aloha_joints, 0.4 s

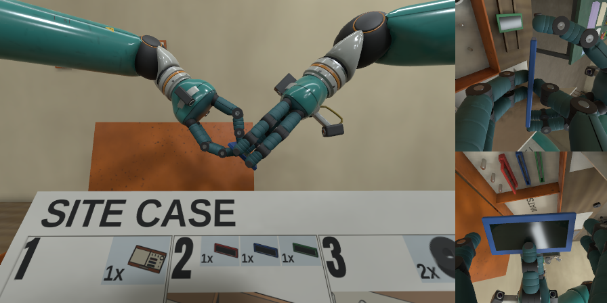R joints 81 61 -57 104 111 -57 -114, 477 -39 287, 11 70 -71, -99 17 1, 126, tips 0 -72 145, 12 71 146, -12 70 147. L joints 94 51 -71 86 -50 62 -51, 484 -16 293, -11 -71 -70, -10 -69 71, 0, tips 0 8 145, 12 -9 146, -12 -9 146. Torso joints 485. Base. Head 0 5. Camera 200 0 307, 100 0 -9, 0 -100 0
[1.642, 0.885, -1.233, 1.494, -0.867, 1.082, -0.894, 0.00, 0.000, 0.008, 0.145, 0.012, -0.009, 0.146, -0.012, -0.009, 0.146, 1.420, 1.071, -0.992, 1.807, 1.933, -1.003, -1.995, 1.00, 0.000, -0.072, 0.145, 0.012, 0.071, 0.146, -0.012, 0.070, 0.147, 0.485, 0.000, 0.000, 0.000, 0.002, 0.088]

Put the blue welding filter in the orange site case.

[1.642, 0.884, -1.233, 1.494, -0.867, 1.082, -0.894, 0.00, 0.000, -0.010, 0.134, 0.012, 0.008, 0.139, -0.012, 0.005, 0.139, 1.422, 1.114, -0.955, 1.810, 1.977, -1.044, -2.017, 0.99, 0.000, -0.072, 0.145, 0.012, 0.071, 0.146, -0.012, 0.070, 0.147, 0.485, 0.000, 0.000, 0.000, 0.002, 0.090]
